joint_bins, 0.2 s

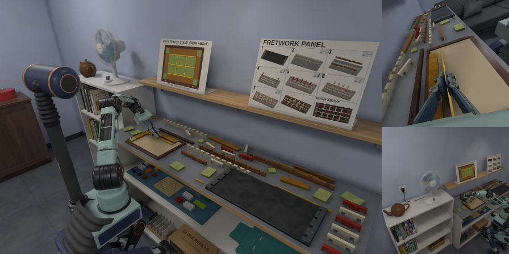R joints -52 47 -11 66 -31 102 -44, 477 221 26, 4 -79 -61, -100 0 -6, 5. Torso joints 118. Base. Camera -298 -830 694, 64 63 -43, 68 -73 -4

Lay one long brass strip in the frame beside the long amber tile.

128 128 128 128 128 128 128 37 128 128 128 128
